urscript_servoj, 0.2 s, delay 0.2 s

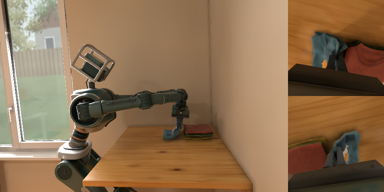R joints 96 -5 -101 40 -66 84 -40, 567 52 86, -9 18 -98, -99 12 11, 8. L joints 86 23 -76 55 84 -103 -66, 584 193 86, -11 -1 -99, 99 -13 -11, 8. Torso joints 277. Base. Camera 376 -1331 451, -2 99 -11, 100 1 -6
servoj([1.6748, -0.0943, -1.7647, 0.6896, -1.1559, 1.4600, -0.6918]) # right
rq_move(236) # right
servoj([1.4953, 0.4014, -1.3234, 0.9642, 1.4608, -1.8003, -1.1444]) # left
rq_move(237) # left
set_torso([0.277])
set_base([0.000, 0.000, 0.0000])

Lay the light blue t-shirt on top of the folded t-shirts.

servoj([1.6960, -0.0977, -1.7704, 0.6658, -1.1820, 1.4291, -0.7001]) # right
rq_move(244) # right
servoj([1.5165, 0.3873, -1.3190, 0.9466, 1.4271, -1.7612, -1.1540]) # left
rq_move(244) # left
set_base([0.000, 0.000, -0.0001])
